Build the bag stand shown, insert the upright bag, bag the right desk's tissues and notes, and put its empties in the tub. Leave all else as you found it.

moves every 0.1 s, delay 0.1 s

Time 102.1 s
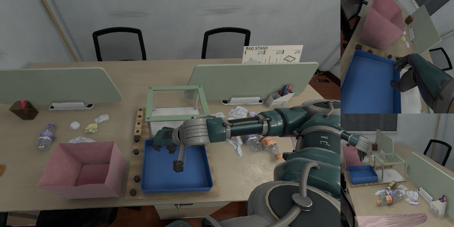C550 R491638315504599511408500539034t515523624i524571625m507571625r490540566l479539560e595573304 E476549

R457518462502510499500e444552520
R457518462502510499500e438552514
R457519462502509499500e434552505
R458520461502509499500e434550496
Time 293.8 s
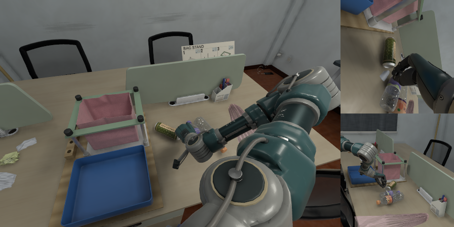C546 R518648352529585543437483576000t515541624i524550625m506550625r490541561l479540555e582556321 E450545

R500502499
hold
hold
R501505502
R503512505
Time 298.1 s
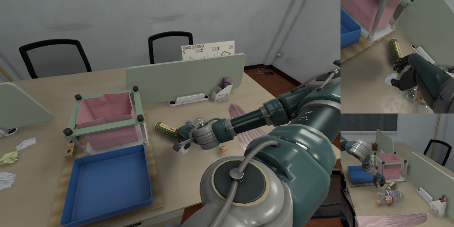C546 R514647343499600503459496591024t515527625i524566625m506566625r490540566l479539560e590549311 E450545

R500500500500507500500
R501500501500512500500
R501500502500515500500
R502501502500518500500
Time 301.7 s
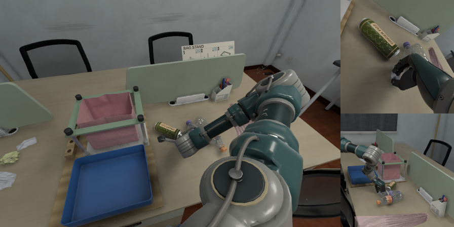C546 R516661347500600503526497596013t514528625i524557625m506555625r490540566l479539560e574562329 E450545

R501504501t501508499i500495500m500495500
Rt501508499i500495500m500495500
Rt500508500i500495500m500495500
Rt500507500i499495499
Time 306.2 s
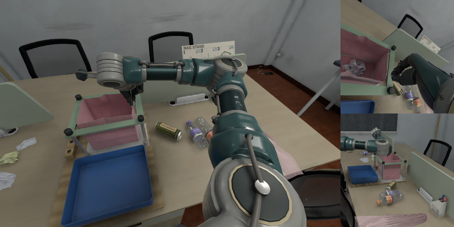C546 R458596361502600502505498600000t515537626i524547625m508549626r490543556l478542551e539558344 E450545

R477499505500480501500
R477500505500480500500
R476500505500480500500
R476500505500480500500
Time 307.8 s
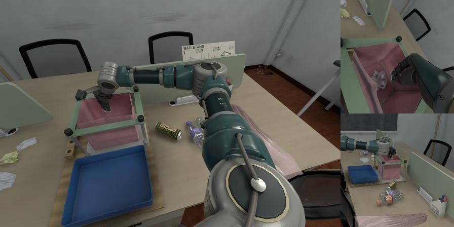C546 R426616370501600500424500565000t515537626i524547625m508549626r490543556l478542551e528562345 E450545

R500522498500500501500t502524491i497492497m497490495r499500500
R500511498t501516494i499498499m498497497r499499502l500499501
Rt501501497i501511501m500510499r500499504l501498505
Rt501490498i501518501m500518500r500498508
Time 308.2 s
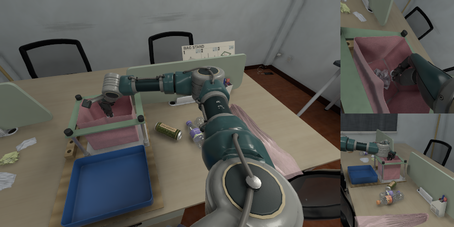C546 R426624370500600500424500565000t514537626i523547625m506549625r490542557l478541552e528566344 E450545

Rt501486499i500519501m500519500l501499506
Ri500515499
Rt500495501i500506500m499505500r500500502l500500502
Rt500499500r500500502l500500502
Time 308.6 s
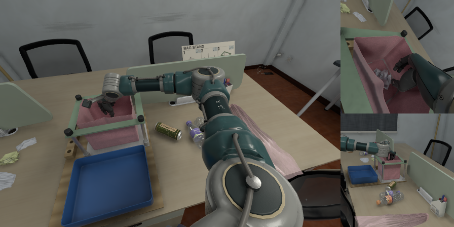C546 R426624370500600500424500565028t515525624i524568625m507569625r490540564l479539558e528566344 E450545

Rm500499500
hold
hold
hold
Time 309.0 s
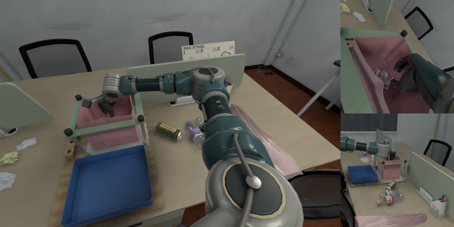C546 R426624370500600500424500565028t515525624i524568626m506568625r490540566l479539560e528566344 E450545

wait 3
R500498498e500497500
R500493498e499491500
R500485498e499485500
R500478499e499478500
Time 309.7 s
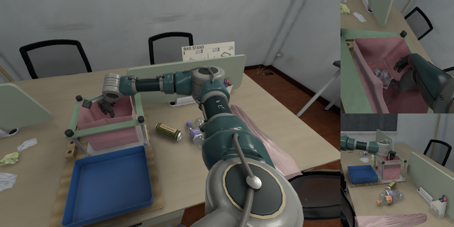C546 R426624370500600500424500565028t515525624i524568626m506568625r490540566l479539560e528567344 E450545

R500472499e499474500
R500468499e500472500
R500469498e500473500
R500472498e500475500
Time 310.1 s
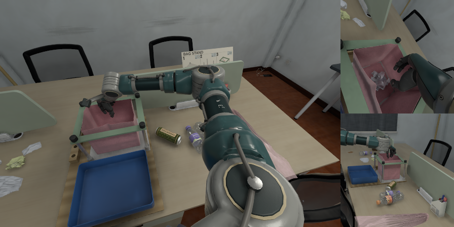C546 R426622370500600500424500565028t515525624i524568626m506568625r490540566l479539560e528566345 E450545

R501475499e499476500
R501475499e499476500
R500476499e499477500
R500481498e499479500
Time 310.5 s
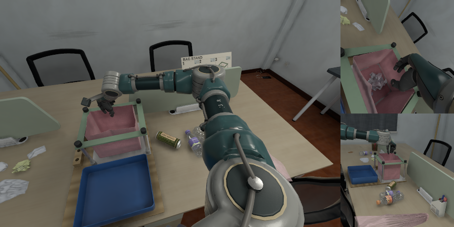C546 R426622370500600500424500565028t515525624i524568626m506568625r490540566l479539560e528565345 E450545

R500489498e499485500
hold
hold
hold
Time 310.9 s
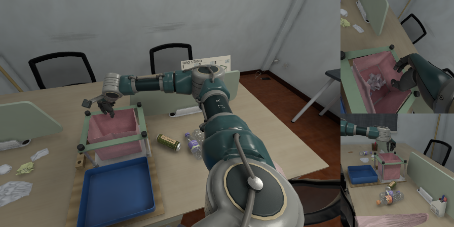C546 R426624370500600500424500565028t515525624i524568626m506568625r490540566l479539560e528565345 E450545

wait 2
R500498498
Rt500497501i500505501m500502501
Rt499486502i499516502m500511502r500496510l500500502
Rt500473501i498525501m499522502r499505535l501499522
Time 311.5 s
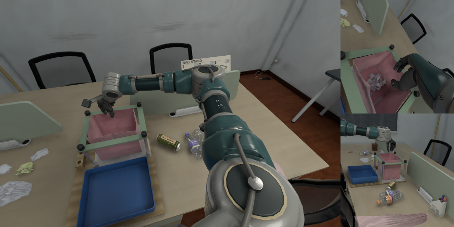C546 R426623370500600500424500565029t515525624i524569626m506569625r490540566l479539560e528565345 E450545

Rt500469499i497531498m498527501r497538553l498520545
Rt500475497m498527498r498564544l491553543
Rt500487497i499512497r499555520l492560522
Rm499509498r500534501l494545498
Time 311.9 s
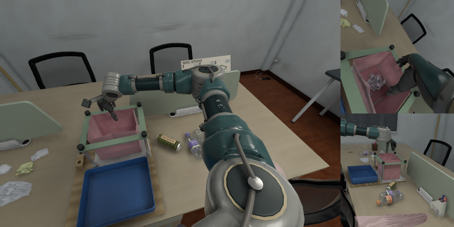C546 R426623370500600500424500565092t515493624i521602625m505597627r487571621l476558605e528565345 E450545

Rr500514498l501517494
Rt500502501i500499501m500499500r500504499l501506497
R506498498500498500500t500509501i500491501m500495500r500496500l501499501
R513497496500495500500r500496500l499500500
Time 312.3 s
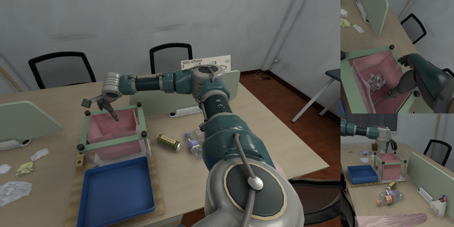C546 R426623370500600500424500565096t515488623i521606624m504606625r488606622l472601604e528565344 E450545

R525494495500490500500t500506501i500496500m500495500r500496500l500498501
R536492493500486500500i500499500m500495500r500496500l500498501
R545490493500483500500
R549490491500481500500
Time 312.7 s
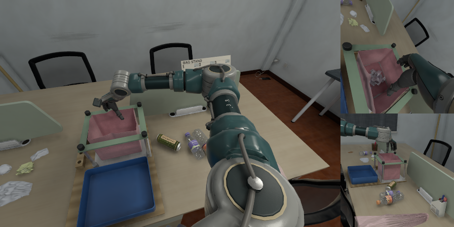C546 R435621368500600500416500555087t515497625i521598625m504599625r488600622l472598606e538563343 E450545

R550490491500480500500
R550490491500480499500t500502500i500497500m500498500
R550491492500480499500t500501500i500500499m499500500
R549493493500479499500t500504500i500498500m500499500
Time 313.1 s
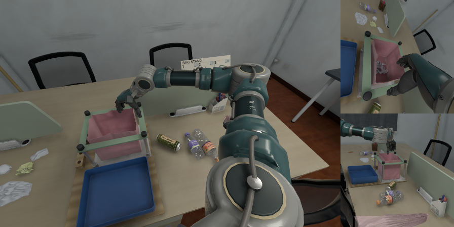C546 R455618366500600501405500530085t515497625i521596625m504597625r488598622l472597606e557561338 E450545

R547496495500479500500t500499499i500502500m500501500
R546500497499479500500
R544504500499480499500
R542508503499480499500t500499500
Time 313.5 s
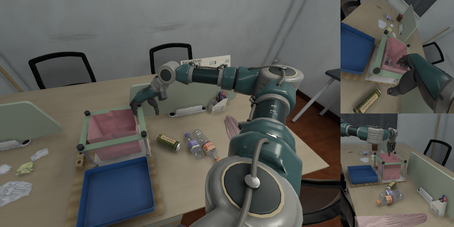C546 R474616364500600501400500502084t515498624i521597625m504597625r488598622l472597606e571558330 E450545

R539514505500480499500
R536520509500480500500
R533528513500479500500
R529535517500479499500
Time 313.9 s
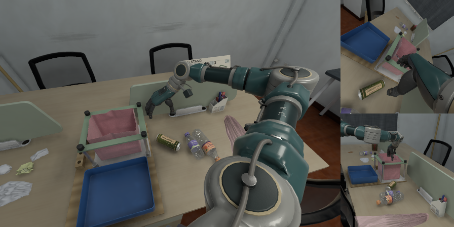C546 R490621366500600501403500474085t515497624i521597625m504597625r488598622l472597606e575557327 E450545

R524539519500479499500
R520541519500480499500
R515539515500480500500e470513518
R509537509500480500500e468514517
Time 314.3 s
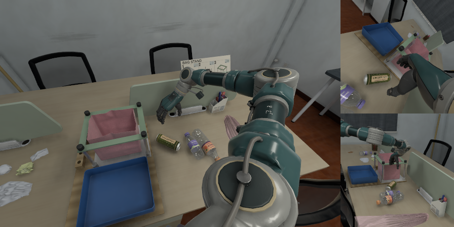C546 R500637374500600500415500448085t515497624i521597625m504597625r488598622l472597606e568561331 E450545

R501532503501479500500
R493529496501479499500
R487525489501480499500
R482522484501482499500
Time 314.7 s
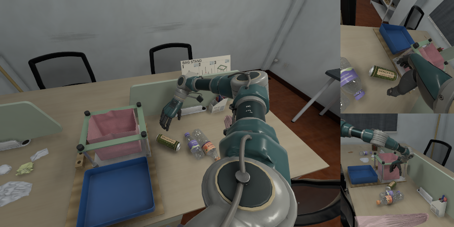C546 R501651376500600500433499425085t515497624i521597625m504597625r488598622l472597606e556567337 E450545

R482521484501485500500
R485522486500488500500
R491521491500492500500
R495516495
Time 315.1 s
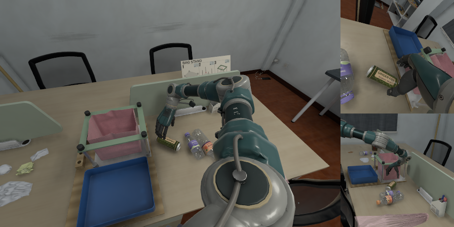C546 R495660371500600500451500413085t515497624i521597625m504597625r488598622l472597606e548572340 E450545

R499509497
hold
hold
hold
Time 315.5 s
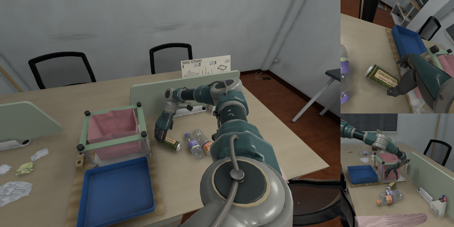C546 R494665370500600500454500411085t515497624i521597625m504597625r488598622l472597606e545575340 E450545

hold
R500508499
R500518499
R500527498e482515501
R499529498500499500500
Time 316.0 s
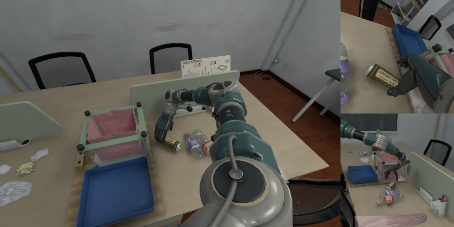C546 R494670370500600500454500411085t515497624i521597625m504597625r488598622l472597606e542578340 E450545

R500526498
R501522498
R501517499
R500515498
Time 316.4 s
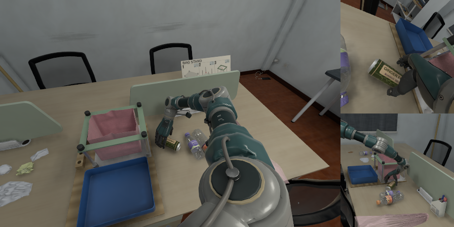C546 R494680370500600500455500411085t515497624i521597625m504597625r488598622l472597606e537583339 E450545

R500509499
hold
hold
Rt500504500i500497500m500497500r500498500l500497501
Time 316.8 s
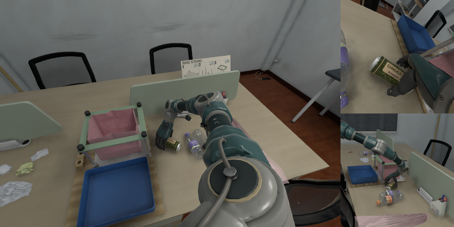C546 R494684370500600500455500411085t515497624i521597625m504597625r488598622l472597606e534587339 E450545

Rt500506500i500495500m500495500r500496500l500495502
R500499498t500506500i500495500m500495500r500496500l500495502
Rt500506500i500495500m500495500r500496500l500494501
Rt500506500i500495500m500495500r500496500l500496500
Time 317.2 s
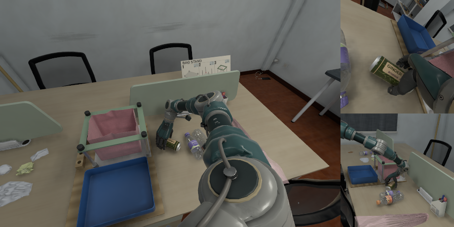C546 R494684370500600500455500411075t515503624i521592625m504592625r488594622l473590609e534587339 E450545

Rt500505500i500495500m500495500r500496500l500497500
Rt500505500i500495500m500495500r500495500l499501499
Rt500505500i500495500m500495500r500496500l499503498
Rt500505500i500495500m500495500r500495500
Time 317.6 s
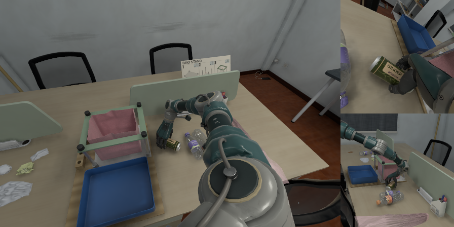C546 R494684370500600500455500411062t515509624i521586625m504586625r488589622l473582611e534587339 E450545

Rt500505500i500495500m500495500r500495500l499508498
Rt500504500i500495500m500495500r500495500
Rt500504500i500495500m500495500r500495500
Rt500501500i500499500m499500500r500494500
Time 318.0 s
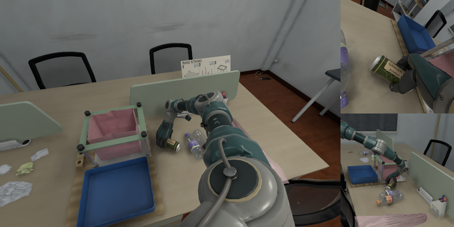C546 R494684370500600500455500411053t515513624i521581625m504581625r488583622l473589609e534587339 E450545

Rt500507500i500498500m500499500r500494500
Rt501514498i500495499m500498499
Rt501519497i500492499m501496499r500498500
R500497498
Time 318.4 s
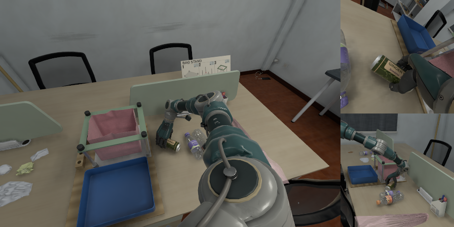C546 R494684370500600500455500411051t516514624i521580625m504580625r488579622l472590609e534587339 E450545

R500491498i500490499m500494499r500497499
R500484499i500489499
R500475499
R500468498i500490499
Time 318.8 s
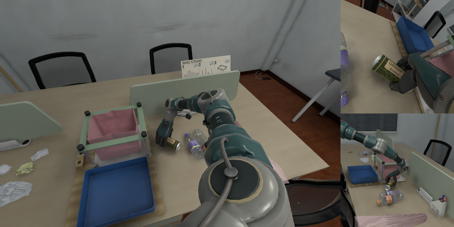C546 R494680370500600500455500411050t516515624i521580625m504579625r488579622l472590609e536584339 E450545

R500464498e515478503
R500465498
R500469498
R500475498t499517497
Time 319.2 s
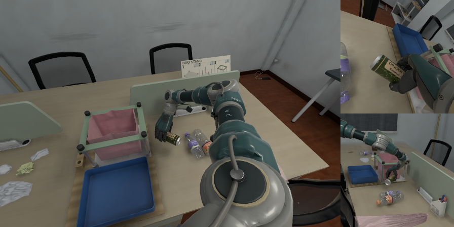C546 R494667370500600500455500411050t516515624i521579625m504579625r488579621l472590609e543576340 E450545

R500482499
R500488499
hold
R500497498
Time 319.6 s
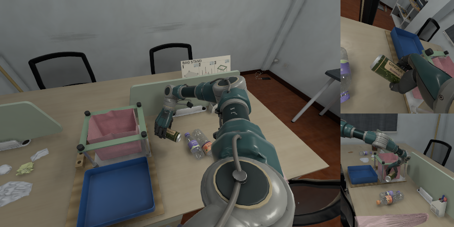C546 R494660370500600500455500411050t515515624i521579625m504579625r487579621l472590609e547572340 E450545

hold
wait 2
R503499492500503499500
R507499484500507499500
R513499473500512498500
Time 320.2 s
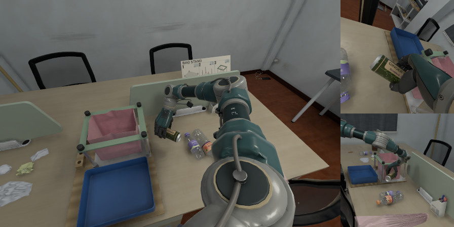C546 R494660369500600500454500411050t515515624i521579625m504579625r487579621l472590609e548572340 E450545

R517499466500516498500
R519499460499519498500
R520499458499520498500
R520499457499520498500
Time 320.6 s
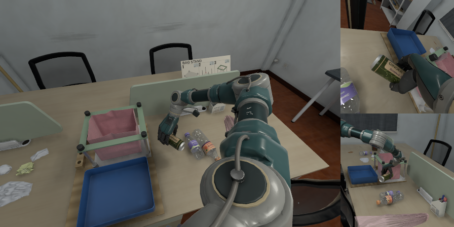C546 R500660357503600499437502423050t515515624i521579625m504579625r487579621l472590609e562567335 E450545

R519499458499520498500
R517499459499520498500
R515500460499520497500
R510500463499520497500
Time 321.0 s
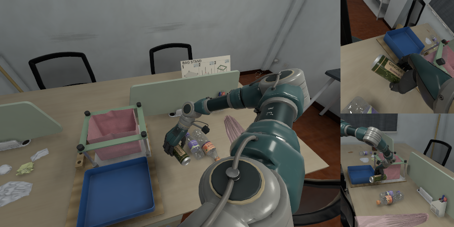C546 R507660341506600497417504444050t515515624i521579625m504579625r487579621l472590609e576559326 E450545

R505500466499520498500
R500499469499520498500e513491488
R496499472499520497500
R490499477500519497500
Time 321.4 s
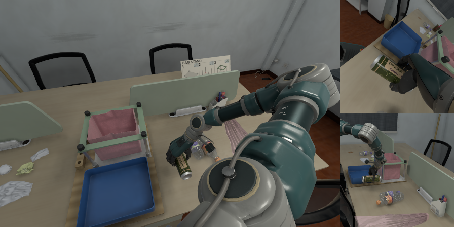C546 R511660327509599493405507469050t515515624i521579625m504579625r487579621l472590609e582553321 E450545

R487500479499518498500
R483499483499517498500
R480499485499516498500
R478499487499516498500
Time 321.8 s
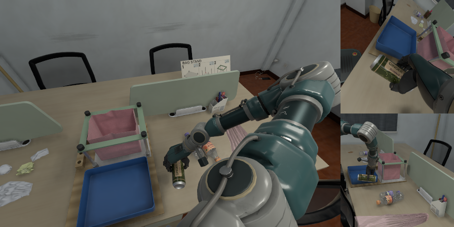C546 R505660319511599490401511497050t515515624i521579625m504579625r487579621l472590609e581553321 E450545

R475500488499517498500
R470500491500517498500
R465500492500518498500
R461500494499520497500
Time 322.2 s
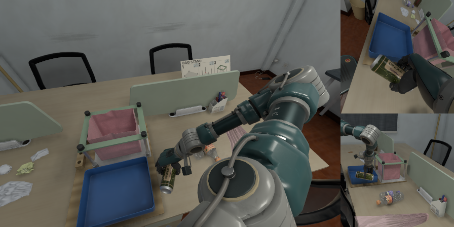C546 R496660315511598487402513516050t515515624i521579625m504579625r487579621l472590609e578558325 E450545

R458500494499521497500
R457499494500521498500e462523522
R458499494500521498500
R459499494500521497500
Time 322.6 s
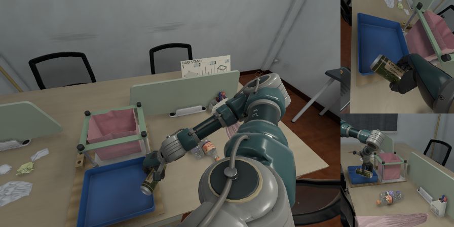C546 R480660312511598483411517542050t515515624i521579625m504579625r487579621l472590609e565567333 E450545

R459500493499521497500
R459500493499520497500
R459500494499520497500
R459499494500520497500
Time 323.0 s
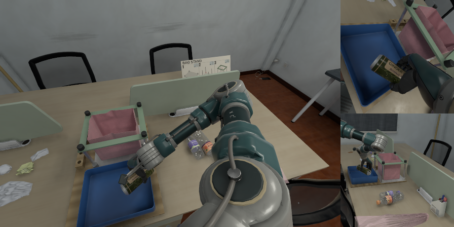C546 R461660310509597478430522568050t515515624i521579625m504579625r487579621l472590609e541579340 E450545

R459499493500520498500
R460499493500520498500
R461500493499520497500t498517497r501497500e450515495
R461500493499520497500e450512493
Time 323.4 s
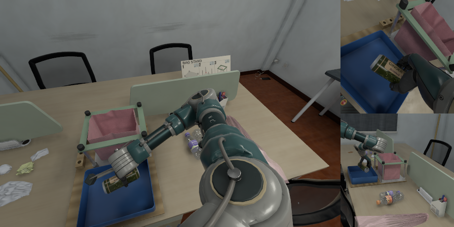C546 R445660308506597476453524585050t515515624i521579625m504579625r487579621l472590609e521587340 E450545

R463499493500520497500
R466499493500520497500
R472499492500518498500t501517498m500495499
R479499492500516498500
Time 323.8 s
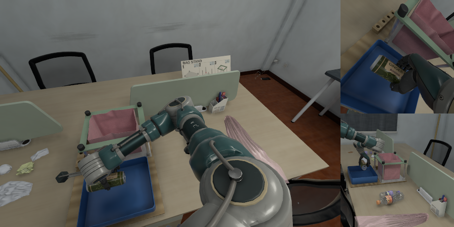C546 R432660306503596474477526594050t514515624i521579625m504579625r488580622l472590609e507591337 E450545

R488501492500513498500
R495503493500511499500
R499513494500508499500
R500524496500505499500
